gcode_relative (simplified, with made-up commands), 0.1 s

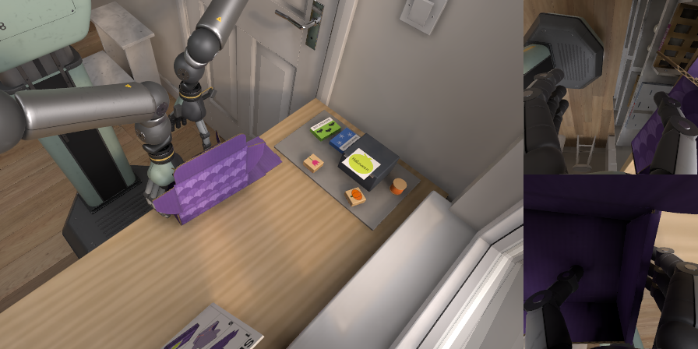R 438 69 805, 21 -8 -97, 6 -99 9, 76, tips 0 -46 145, 23 47 147, 0 47 147, -23 48 147. L 293 231 808, 3 -14 -99, 100 4 3, 118, tips 0 69 145, 23 -67 147, 0 -67 147, -23 -67 147. Base. Camera 903 -109 1608, -38 41 -83, 69 72 5

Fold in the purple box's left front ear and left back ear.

T1 G91 G1 X0.0 Y0.0 Z0.0 A0.0 B0.0 C0.0 S74.9
T2 G91 G1 X-4.8 Y15.1 Z1.5 A0.1 B1.2 C-3.3 S118.2
